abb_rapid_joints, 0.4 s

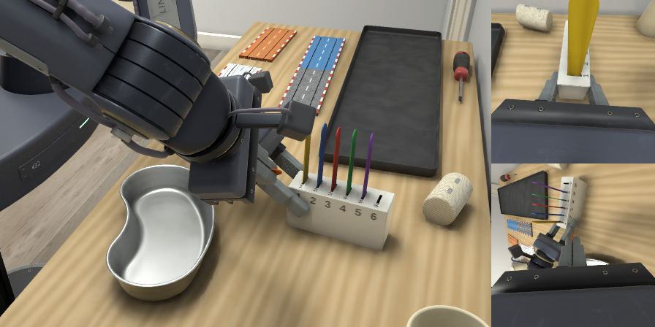R joints 20 34 13 87 20 51 -27, 560 -182 156, 22 65 -73, 15 -76 -63, 0. L joints -34 63 -6 100 -135 39 -34, 585 -57 41, 82 -12 -56, -14 -99 0, 44. Torso joints 466. Camera 687 -674 494, -24 80 -54, 96 29 0
T_ROB_R: MoveAbsJ [20.1,34.5,13.3,86.8,19.7,51.4,-27.4], vmax, fine, tool0;
T_ROB_R: g_MoveTo 0.3;
T_ROB_L: MoveAbsJ [-34.5,63.1,-6.2,100.3,-135.5,39.2,-33.8], vmax, fine, tool0;
T_ROB_L: g_MoveTo 43.5;
Set_torso [465.6];

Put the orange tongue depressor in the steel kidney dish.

T_ROB_R: MoveAbsJ [17.8,30.5,8.0,94.2,21.0,47.7,-12.7], vmax, fine, tool0;
T_ROB_R: g_MoveTo 0.4;
T_ROB_L: MoveAbsJ [-34.5,63.1,-6.2,100.3,-135.5,39.3,-33.7], vmax, fine, tool0;
T_ROB_L: g_MoveTo 33.6;
